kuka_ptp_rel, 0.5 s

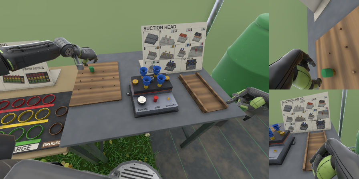R joints 4 55 16 100 -82 72 -168, 442 -347 105, -4 72 -70, 100 8 2, 0, tips 21 44 80, 17 47 124, 6 43 74, -10 40 66, -22 39 60. L joints 102 59 -115 82 81 -32 -19, 625 395 87, 33 37 -87, -75 66 0, 22, tips 14 -21 124, 15 -72 125, 6 -44 74, -10 -40 66, -21 -39 60. Torso joints 360. Base. Head 10 49. Camera 99 14 506, 65 12 -75, 18 -98 0

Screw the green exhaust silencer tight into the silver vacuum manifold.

L: PTP_REL {A1 -4.13, A2 -0.34, A3 -0.44, A4 -0.74, A5 -3.83, A6 3.69, A7 2.61}
L: GRIP(21.4)
